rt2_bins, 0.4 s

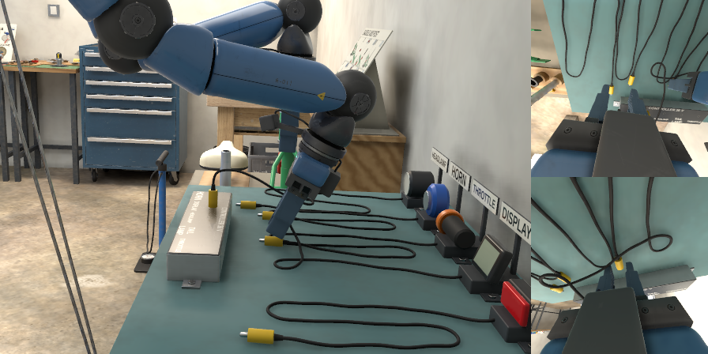R 492 -48 895, -42 5 -91, -11 -99 0, 24. L 509 118 991, -3 0 -100, -9 -100 0, 36. Base. Camera 456 -947 1201, 1 97 -25, 100 0 4

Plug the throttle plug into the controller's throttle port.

0 128 128 118 128 128 128 190 128 128 128 128 128 128 157 128 128 128
